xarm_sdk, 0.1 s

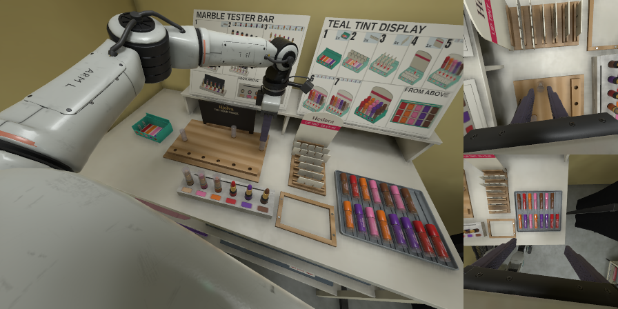R 420 -310 1131, 0 0 -100, 0 -100 0, 128. L 580 136 941, 0 0 -100, -97 -23 0, 34. Base. Head 28 49. Camera 138 36 1335, 57 31 -76, 47 -88 0
right.set_servo_cartesian([420.0, -309.9, 1131.5, -180.0, 0.0, -0.1])
right.set_gripper_position(850)
left.set_servo_cartesian([579.9, 136.4, 940.6, -180.0, 0.1, -76.8])
left.set_gripper_position(228)
base.move(0.0, 0.0, 0.0)
head.move(28.0, 49.4)

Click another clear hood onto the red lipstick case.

right.set_servo_cartesian([420.2, -309.8, 1131.3, -180.0, 0.0, -0.1])
left.set_servo_cartesian([580.4, 136.7, 937.1, -179.9, 0.1, -76.8])
base.move(-0.1, 0.0, 0.0)
